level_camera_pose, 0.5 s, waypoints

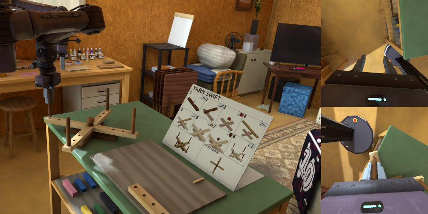R -462 506 1283, 0 100 0, 40 0 92, 15. L -513 442 1658, 0 100 0, 29 0 -96, 52. Base. Camera 647, 3 36 93, 100 -9 0
R384626571500600500540500592015 L372610664500600500529500404052 B500500500

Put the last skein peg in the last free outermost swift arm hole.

R384628571500600500540500592000
